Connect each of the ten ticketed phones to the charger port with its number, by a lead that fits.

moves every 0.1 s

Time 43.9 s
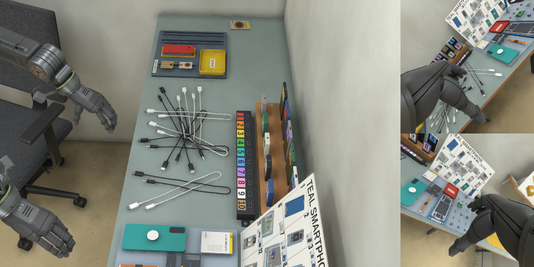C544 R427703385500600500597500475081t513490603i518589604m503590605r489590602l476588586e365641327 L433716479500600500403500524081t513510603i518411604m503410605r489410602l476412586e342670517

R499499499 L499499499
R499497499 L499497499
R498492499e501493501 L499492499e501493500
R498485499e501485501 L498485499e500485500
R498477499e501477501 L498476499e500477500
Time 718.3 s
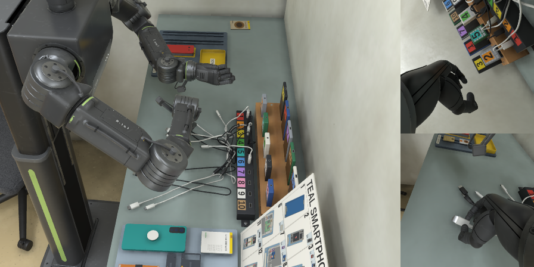C544 R481767524455589496547528584004t514525591i515548592m506537557r492535551l482534546e480704434 L527733557584515552446517582013t514478590i514443591m505464562r492466556l482467550e444717620

hold
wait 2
R498501500498500501500
R498502501495501501500
R497504503492502502500
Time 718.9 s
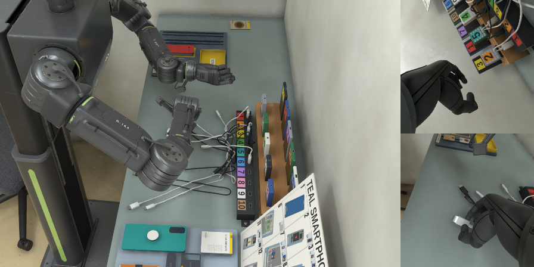C544 R481768524454589495546529584004t514525591i515548592m506537557r492535551l482534546e481704435 L527733557584515552446517582013t514478590i514443591m505464562r492466556l482467550e444717619

R496505504490504503500
R495506505490504503500e508498520
R495506505490504503500
R497507503492503502500
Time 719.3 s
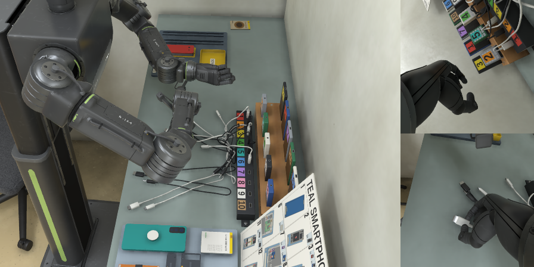C544 R480769526451586487548539578004t514525591i515548592m506537557r492535551l482534546e483704441 L527733557584515552446517582013t514478590i514443591m505464562r492466556l482467550e444717619

R497507502494502502500
R498507501
R498507500
hold
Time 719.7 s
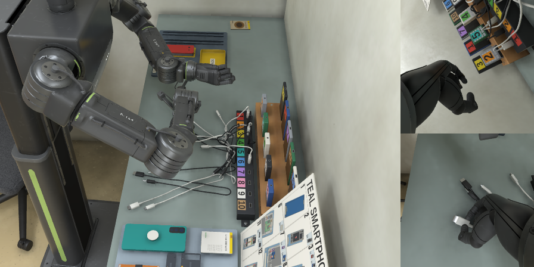C544 R479772526449584483549545575004t514525591i515548592m506537557r492535551l482534546e483704444 L527733557584515552446517582013t514478590i514443591m505464562r492466556l482467550e444717619

hold
hold
Rt500503498i500498499
R499499499501500500500t500501500i500499500
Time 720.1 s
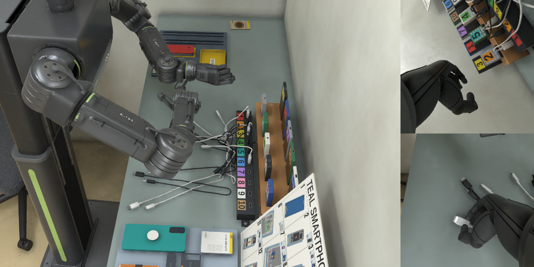C544 R479773526449584483549545575005t514525591i515547592m506537557r492535551l482534546e483705444 L527733557584515552446518582013t514478590i514443591m505464562r492466556l482467550e444717619

R498499497508498498500t500499500i500501500
R497499494515496496500i500502500
R497499494519496493500t500498500i500503500
R497500495520498491500t500497500i500503500
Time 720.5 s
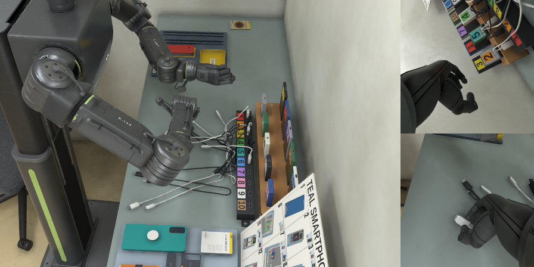C544 R479773526452588492548534581007t514524591i515549592m506537557r492535551l482534546e481706438 L527733557584515552446518582013t514478590i514443591m505464562r492466556l482467550e444717619

R497501497519499489500i499503500
R497502498519500489500t500501500i499504500m500500502r500500502l500500501
R498502498517500490500i499504500m500500503l500499502
R499501499515500492500
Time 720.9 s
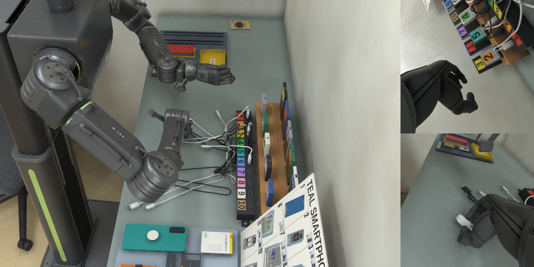C544 R479773526463592511550510586010t514523591i515554592m506537558r492535552l482534547e474710429 L527733557584515552446518582013t514478590i514443591m505464562r492466556l482467550e444717619

R499501499510500494500i500501500m500500502r500500501l500499502
hold
Rr500499501
Rt500503499i500497500m500500502r500499503l501500502
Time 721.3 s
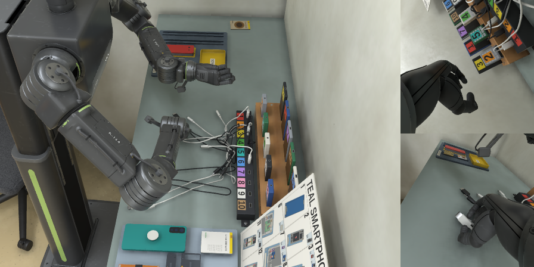C544 R479774526468593519550500586010t514524591i515555592m506537560r492535553l482533548e471712426 L527733557584515552446517582013t514478590i514443591m505464562r492466556l482467550e444717619

Rt501505499i501495500
Ri501495500
Rt500500499i500498499
Rt500502498i500496497m500500498r500500498l500500498
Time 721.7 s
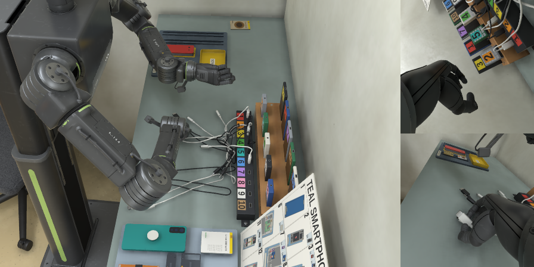C544 R479774526468593519550500586006t515526591i515552593m506537562r492534556l482533550e471712426 L527733557584515552446517582013t514478590i514443591m505464562r492466556l482467550e444717619

Rm500500497
Rt500504499i501496498r500500497
Rm500500497r500500498l500500498
Rr500500498
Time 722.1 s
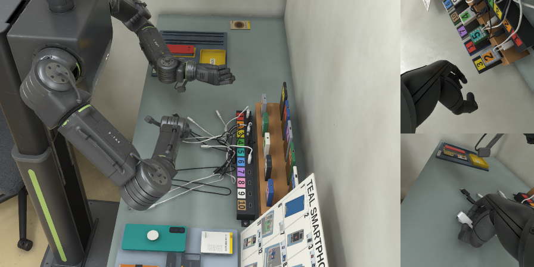C544 R479774526468593519550500586005t515527590i515552591m506537558r492534553l482533548e471712426 L527733557584515552446517582013t514478590i514443591m505464562r492466556l482467550e444717619

Rm500500497r500500498l501500498
Rr500500498l501501498
Rm500500498r500500498
hold
Rm500501498r499501498l500500499
hold
R499500500t500501500i500498499m500500499r500500499
R500499501t500500499i500499500m500499501r501499501l500500501
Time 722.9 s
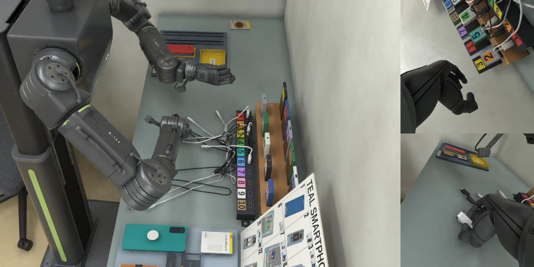C544 R479773526468593519550500586006t515527590i515552591m506538554r492535549l482534545e471712426 L527733557584515552446517582013t514478590i514443591m505464562r492466556l482467550e444717619

R500499502503500499500t500499500i500501500
R500498501508500496500t500498500i500502500r500500501
R499498500512500493500t500498500i500503500
R499497499515500491500t500498500
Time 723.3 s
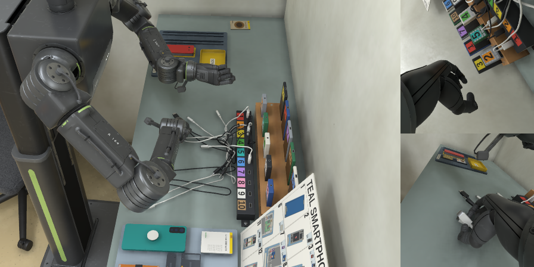C544 R480773526471592525550493586008t515525590i515554591m506537555r492534550l482534546e469713425 L527733557584515552446517582013t514478590i514443591m505464562r492466556l482467550e444717619

R498498499513500492500i500502500m500500502r500500502l500500501
Rt500499501m500500504
Rm500500505r500500503l500500501
Rl500500501
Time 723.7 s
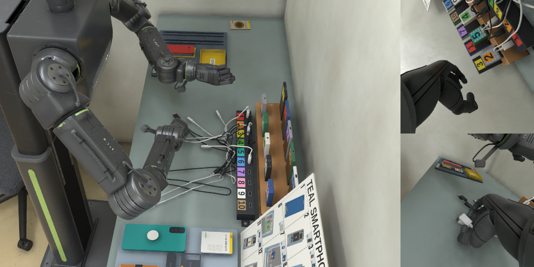C544 R479773527477591535549480585010t515524590i515555591m506536559r492534552l482534547e465715422 L527733557584515552446517582013t514478590i514443591m505464562r492466556l482467550e444717619

Rm500500503l500500501
R499499499r499500502l500499503
hold
R499499499501503499500m500500501
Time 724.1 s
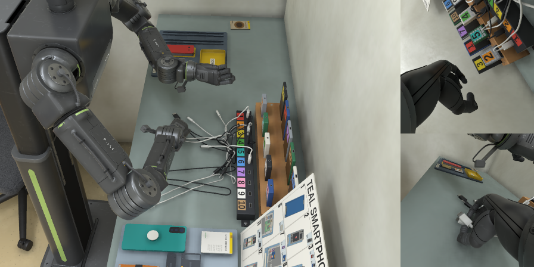C544 R479773527477591535549480585010t515523590i515555591m506536561r492534554l482533549e465715422 L527733557584515552446517582013t514478590i514443591m505464562r492466556l482467550e444717619

R499500500501506499500r500500501
R499500500502510499500
R499500500502514498500i499500500
R499500499503518498500
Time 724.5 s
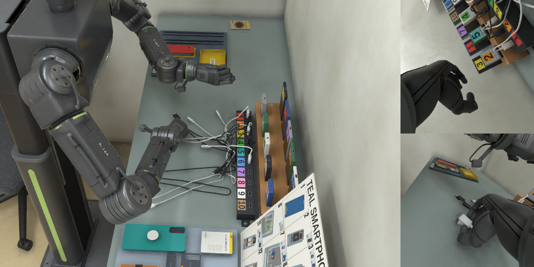C544 R480773527481590538556478580010t515523591i515555591m506536562r492534555l482533550e458720421 L527733557584515552446517582013t514478590i514443591m505464562r492466556l482467550e444717619

R499500498503521497500
R500500498502521497500
R500500498502520497500
R500500499502516498500
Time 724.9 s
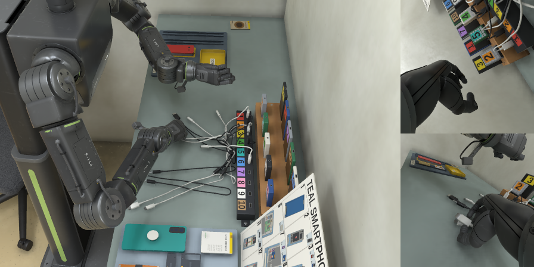C544 R480773527493590544572474564010t515523591i514555591m506536562r492534555l482533550e441730422 L527733557584515552446517582013t514478590i514443591m505464562r492466556l482467550e444717619

R500501499501512498500t500503500i500497500
R499501499501507499500t500505500i501495500
hold
Ri501495500
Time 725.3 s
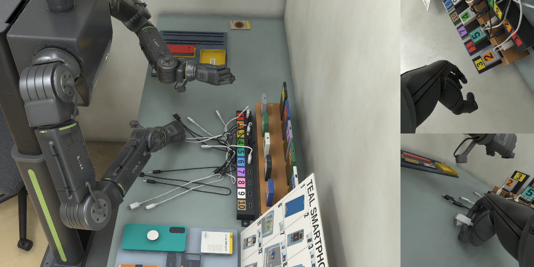C544 R480773526499589545578473556005t515527591i515552592m506536562r492534555l482533550e434733424 L527733557584515552446517582013t514478590i514443591m505464562r492466556l482467550e444717619

R499500500t500498499i500499499
Rt500501498i500497498m500500498r500500498l500500499
Rt500502498i500497498m500500497l501500498
Rt500504499r500500497
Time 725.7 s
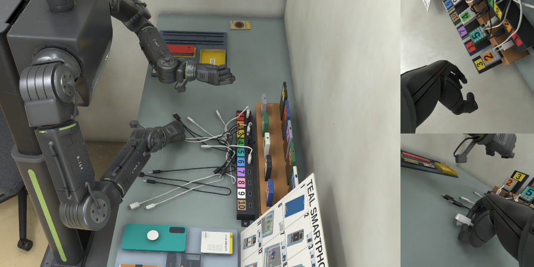C544 R480773526499589546578473556005t515526590i515551591m506536561r492534555l482533549e434734424 L527733557584515552446517582013t514478590i514443591m505464562r492466556l482467550e444717619

Ri500497499m500500497l501500498
R500498499499500500500t501505499i501496499m500500497r500500498l500500498
R500495499t501505498i501495498r500500498
R501490498497499502500i501494498m500500497r500500498l500500498e514494496
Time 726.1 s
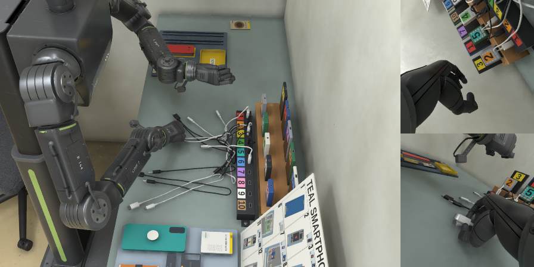C544 R481773526499589545578473556004t515527590i515550591m506536557r492534552l482533547e434733424 L527733557584515552446517582013t514478590i514443591m505464562r492466556l482467550e444717619

R501485498496497503500t501506498r500500498
R504479495494495503500m500500497r500500498l501501498
R505475492492493504500r500500498
R508473485489491503500
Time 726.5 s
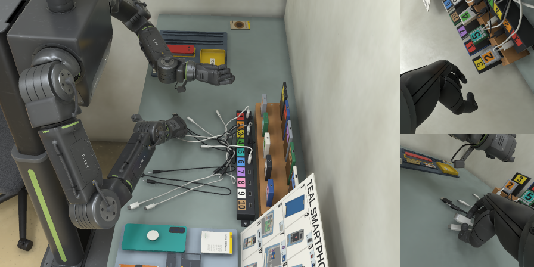C544 R482767525494592540577479561004t515527590i515550592m506536554r492534549l483534544e442730422 L527733557584515552446517582013t514478590i514443591m505464562r492466556l482467550e444717619

R509474478486487502500m500501499r500501498l500501499
R511477471484484500500
R512480467483482499500
R514481464482482498500
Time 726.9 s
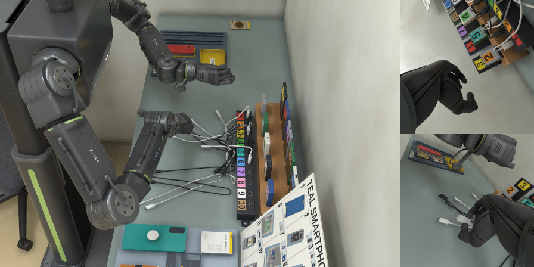C544 R485759516488597522566491574004t515527590i515550592m506537553r492534548l482535543e454720417 L527733557584515552446517582013t514478590i514443591m505464562r492466556l482467550e444717619

R515483463482484496500
R516484462482487492500
R517487463482491488500
R518490465483495484500
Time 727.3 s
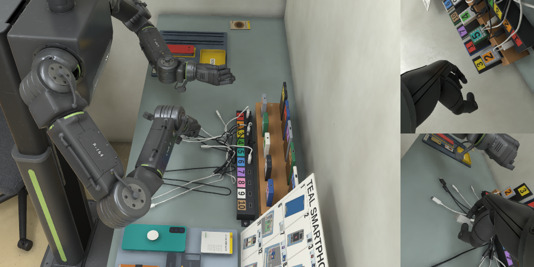C544 R491755504494600501553502585004t515527590i515550592m506537553r492534548l482535543e461709411 L527733557584515552446517582013t514478590i514443591m505464562r492466556l482467550e444717619

R518492468485499481500
R517495471486502479500
R517496473487503478500
R517497474488504478500 L499498496
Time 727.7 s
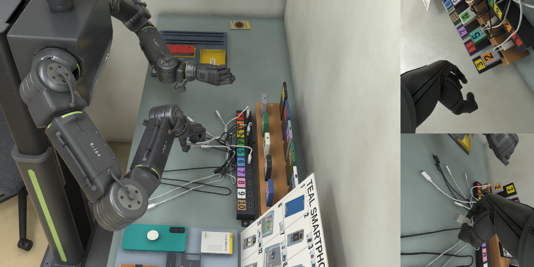C544 R498753493516597485554504584004t515527590i515550592m506537553r492534548l482535543e459706408 L527733557584515552446517582013t514478590i514443591m505464562r492466556l482467550e444717619

R517498475489503478500 L499496490
R519499477489501477500e491500493 L499493481
R520499478489498477500e492498493 L499491474
R522500481490495477500 L499491467
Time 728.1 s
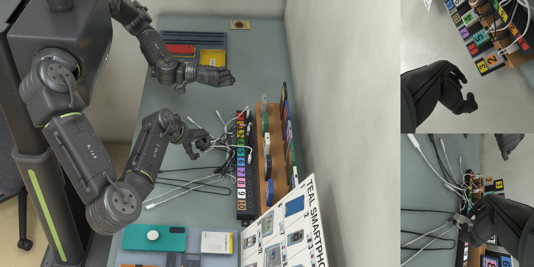C544 R504752486537589474557501582004t515527590i515550592m506537553r492534548l482535543e456706405 L527732553584515552446517582013t514478590i514443591m505464562r492466556l482467550e446721616

R524501483491492478500 L499493462
R525502486491490479500 L498495459
R526503488492487480500 L498498457
R526504490492486480500 L499501457500501499500
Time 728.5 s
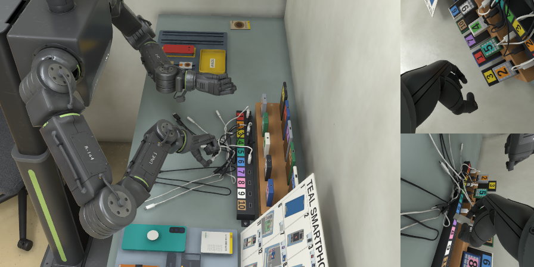C544 R514752480562572470547496588004t515527590i515550592m506537553r492534548l482535543e454705403 L527730539584515552446517582013t514478590i514443591m505464562r492466556l482467550e449729604

R527504491492485481500 L499505457e511518461
R527504492492485481500 L499509458
R527503491492485481500 L499512459
R527504492493485482500 L499515461
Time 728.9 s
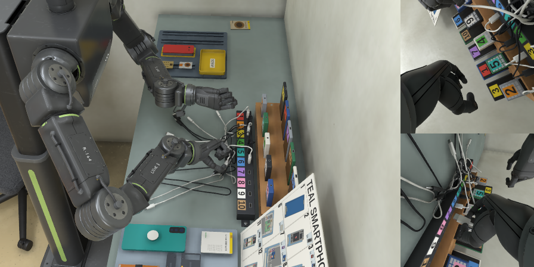C544 R524753477581554477531496595004t515527590i515550592m506537553r492534548l482535543e452705402 L527732525584514552446518583013t514478590i514443591m505464562r492466556l482467550e452734592

R526504494494486483500 L499516465
R526506500496487486500 L498516470
R528507508498488489500 L498515475
R527508514501490493500 L499511482
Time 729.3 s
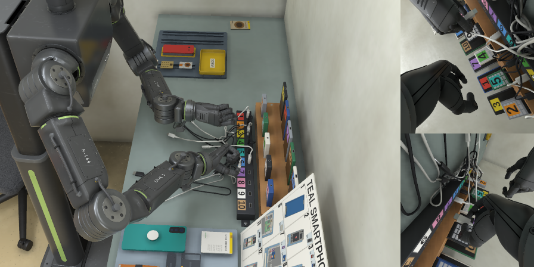C544 R534754477591539487515497599004t515527590i515550592m506537553r492534548l482535543e451708403 L527738514584514552447518583013t514478590i514443591m505464562r492466556l482467550e452738581

R524508517503492497500e511515519 L499507490
R517507514503494499500
R509503509
hold
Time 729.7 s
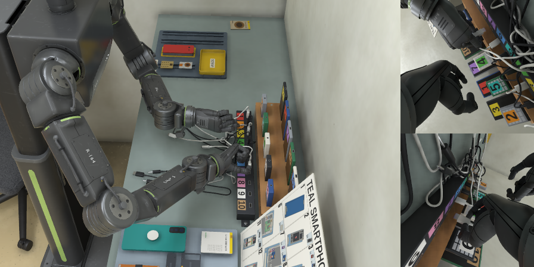C544 R541757482593536496507494600004t515527590i515550592m506537553r492534548l482535543e453712408 L527740512585514551447518583013t514478590i514443591m505464562r492466556l482467550e452738579

R500499502
hold
hold
hold
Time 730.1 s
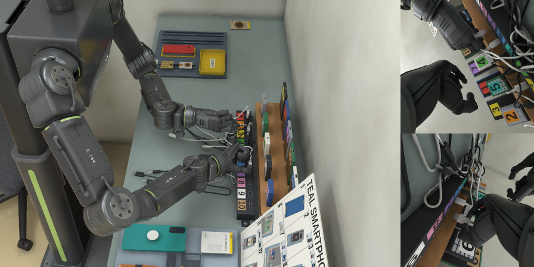C544 R541757482593536496507494600004t515527590i515550592m506537553r492534548l482535543e454713409 L527739512585514551447518583013t514478590i514443591m505464562r492466556l482467550e452738579

hold
R500499502 L500499502
hold
hold
R499499501
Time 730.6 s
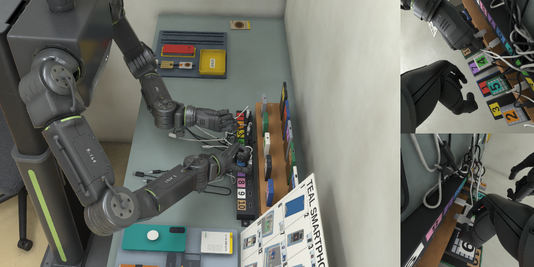C544 R541757483593536496507494600004t515527590i515550592m506537553r492534548l482535543e454713409 L527739512585514551447518583013t514478590i514443591m505464562r492466556l482467550e452738579

hold
hold
R499499500500502500500
R499500501499503500500
R499501501498505499500
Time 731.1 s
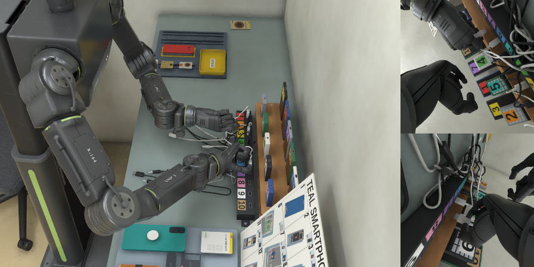C544 R541757483593536494509494599004t515527590i515550592m506537553r492534548l482535543e454712409 L527739512585514551447518583013t514478590i514443591m505464562r492466556l482467550e452738579

R499502502497506499500
R499503502496507499500
R499503502496507500500
R499503502497506500500
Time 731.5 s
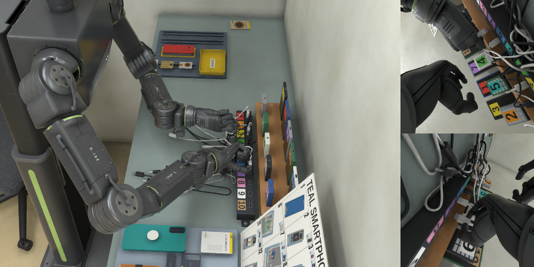C544 R541758483593535487515498599004t515527590i515550592m506537553r492534548l482535543e456713410 L527739512585514551447518583013t514478590i514443591m505464562r492466556l482467550e452738579

R499503501497505500500
R499504501
R499504501
hold
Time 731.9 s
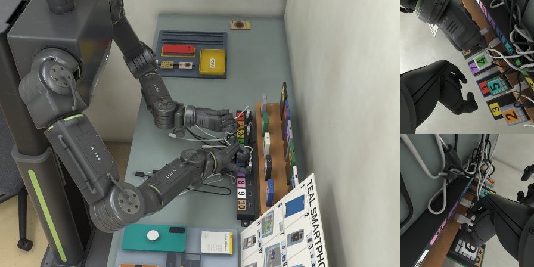C544 R541759483592535482519500598004t515527590i515550592m506537553r492534548l482535543e457713412 L527739512585514551447518583013t514478590i514443591m505464562r492466556l482467550e452738579

hold
hold
R500501500501502500500
R500503500502503499500
R500504500
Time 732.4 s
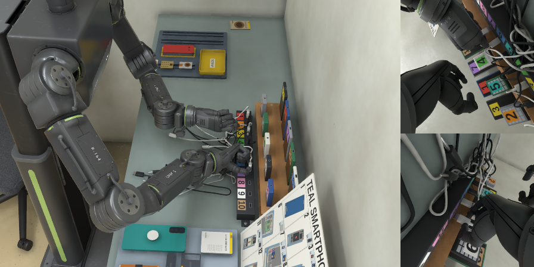C544 R541760483592535480521499598004t515527590i515550592m506537553r492534548l482535543e456714412 L527739512585514551447518583013t514478590i514443591m505464562r492466556l482467550e452738579

hold
R499502500
R499503500
hold
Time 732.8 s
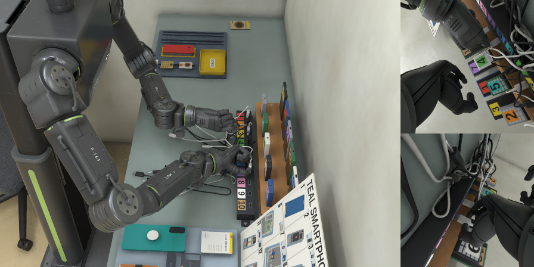C544 R541761483592534480522498598004t514527590i515550592m506537553r492534548l482535543e456716413 L527739512585514551447518583013t514478590i514443591m505464562r492466556l482467550e452738579

hold
hold
hold
hold
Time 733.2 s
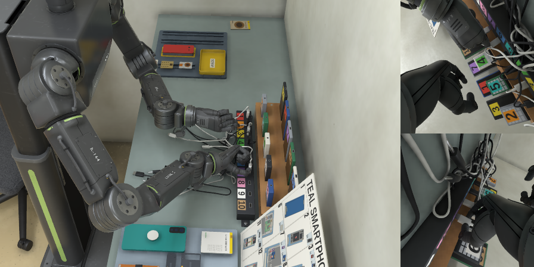C544 R541761483592534480522498598004t514527590i515550592m506537553r492534548l482535543e456716413 L527739512585514551447518583013t514478590i514443591m505464562r492466556l482467550e452738579

hold
hold
R499501500499499500500t501509496i502491495r499501500
R499501500499498500500t503517490i504483489m500500502
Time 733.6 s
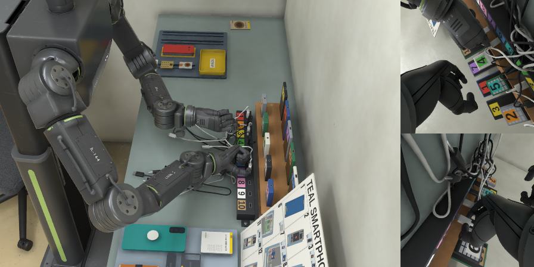C544 R541761483592534480522498598004t514528590i515550591m506537553r492535548l482535543e456716413 L527739512585514551447518583013t514478590i514443591m505464562r492466556l482467550e452738579

R499502499499497500500t504526482i506476481m500500501
R499503498t505527480i506475479r500501500
R498504498500500500500m500500499
R498505498500503500500r500501499l500500499
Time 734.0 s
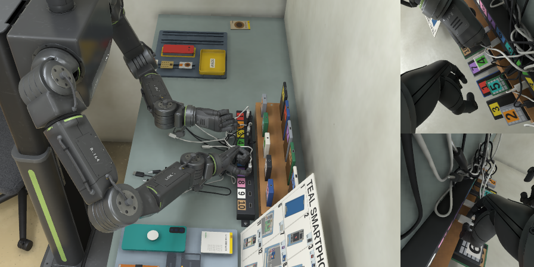C544 R541761482592534482520498598002t513529590i515550591m506537554r491536548l482535543e455715413 L527739512585514551447518583013t514478590i514443591m505464562r492466556l482467550e452738579

R498506498t506527480
R499507498i507474479 L499500500
R499508497
hold
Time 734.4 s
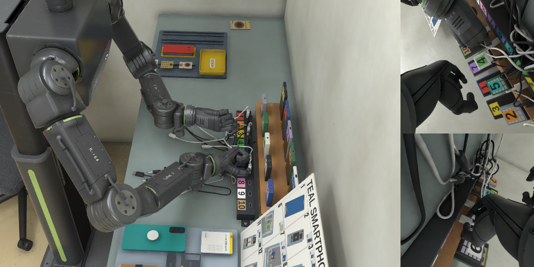C544 R541762482592534480522498598001t512531590i515551591m506537553r491536547l482535543e455716414 L527739512585514551447518583013t514478590i514443591m505464562r492466556l482467550e452738579

R499507497
R499506498
Re502499500
hold
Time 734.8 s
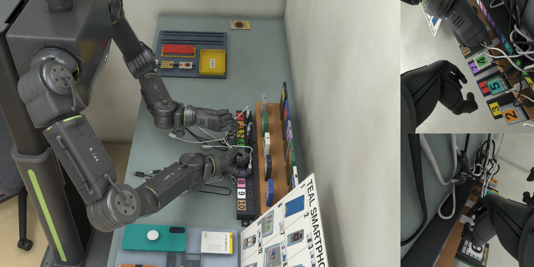C544 R541762482592534480522498598001t511531590i515551591m506537553r491536547l482535543e455717414 L527739512585514551447518583013t514478590i514443591m505464562r492466556l482467550e452738579

hold
hold
hold
R499502499
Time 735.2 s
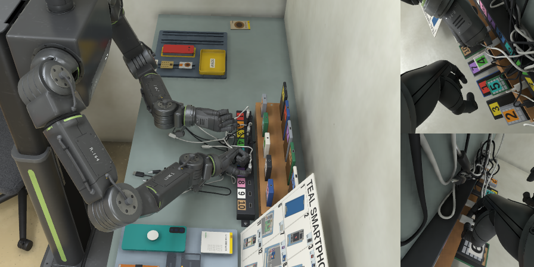C544 R541762482592534480522498598001t511531590i515551591m506537553r491536547l482535543e455716413 L527739512585514551447518583013t514478590i514443591m505464562r492466556l482467550e452738579

R499499500t506520486i505477485
Rt502508496i502491496
R499499500t500499500i500500501
Ri500501500
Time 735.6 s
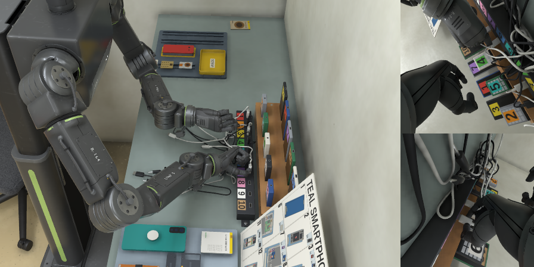C544 R541762482592534480522498598003t512529590i515552592m506537553r491536547l482535543e456716413 L527739512585514551447518583013t514478590i514443591m505464562r492466556l482467550e452738579

Rt499499500i499502500
Rt500499499
R499499501500499500500
R500494501500494500500i500501499
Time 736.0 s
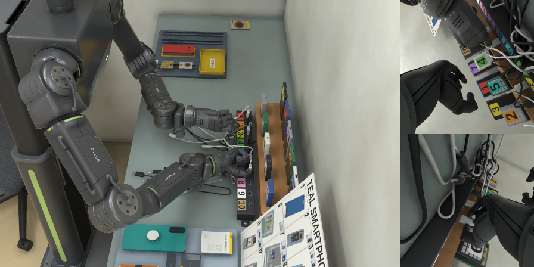C544 R540762482592534480521498598005t511528590i515553592m506537553r491536547l482535543e455716413 L527739512585514551447518583013t514478590i514443591m505464562r492466556l482467550e452738579

R500490502499489500500
R500487501499486500500
R499488500499486500500
R499492499t503499501i500499501m499499509r500498509l501498507
